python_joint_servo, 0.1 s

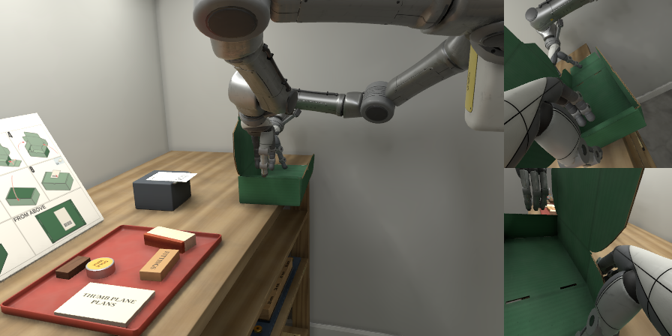R joints 46 31 -16 56 88 -88 -44, 684 -240 876, -35 31 -88, 48 87 12, 104, tips 9 -11 133, 25 114 134, 7 113 136, -11 113 131. L joints 85 53 -103 118 64 -24 25, 562 44 955, -1 -1 -100, -32 95 -1, 39, tips 14 -22 134, 25 -76 135, 6 -78 135, -11 -80 131. Torso joints 781. Base. Camera 126 950 1226, 45 -85 -26, -89 -46 -4
right.servo_j([0.798, 0.537, -0.272, 0.970, 1.540, -1.540, -0.770])
right.gripper.move(0.104)
right.move_thumb(0.009, -0.011, 0.133)
right.move_index(0.025, 0.114, 0.134)
right.move_middle(0.007, 0.113, 0.136)
right.move_ring(-0.011, 0.113, 0.131)
left.servo_j([1.476, 0.921, -1.806, 2.057, 1.116, -0.425, 0.435])
left.gripper.move(0.039)
left.move_thumb(0.014, -0.022, 0.134)
left.move_index(0.025, -0.076, 0.135)
left.move_middle(0.006, -0.078, 0.135)
left.move_ring(-0.011, -0.080, 0.131)
torso.move(0.781)
base.move(0.000, 0.000, 0.000)

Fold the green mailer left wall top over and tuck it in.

right.servo_j([0.794, 0.517, -0.244, 0.889, 1.585, -1.541, -0.883])
right.gripper.move(0.094)
right.move_thumb(0.011, 0.004, 0.136)
right.move_index(0.027, 0.117, 0.132)
left.servo_j([1.370, 0.937, -1.692, 2.092, 0.932, -0.558, 0.721])
left.gripper.move(0.042)
left.move_thumb(0.014, -0.021, 0.134)
left.move_index(0.025, -0.079, 0.135)
left.move_middle(0.006, -0.080, 0.136)
left.move_ring(-0.011, -0.081, 0.131)
torso.move(0.779)
base.move(0.000, 0.000, -0.001)
